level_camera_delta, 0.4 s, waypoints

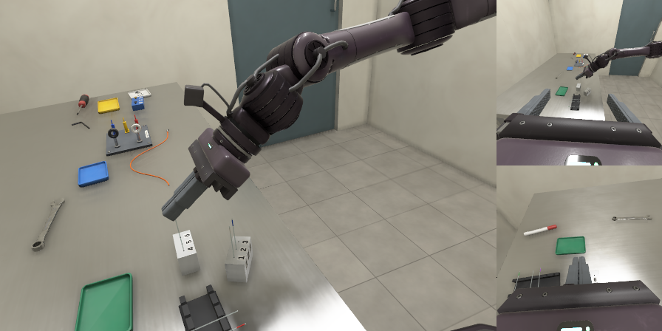R -136 277 383, -74 62 -26, -33 0 95, 0. L 81 75 9, -46 24 86, 89 11 44, 110. Camera 397, -5 49 87, 100 9 0

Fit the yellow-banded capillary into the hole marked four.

R500504500500500500502 L500500500500500500500
